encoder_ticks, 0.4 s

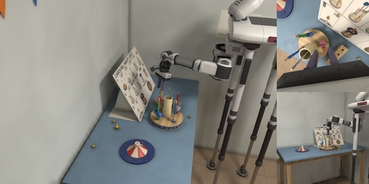R joints -91 103 85 117 84 86 -72, 627 245 1028, 9 11 -99, 71 -70 -1, 32. Torso joints 683. Base. Camera 436 1800 1912, 18 -84 -51, -97 -23 3
1010,3224,3012,3381,3000,3032,1230,32,683,0,0,2048

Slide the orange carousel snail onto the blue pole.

1033,3272,2945,3448,2920,3059,1117,32,683,0,0,2048
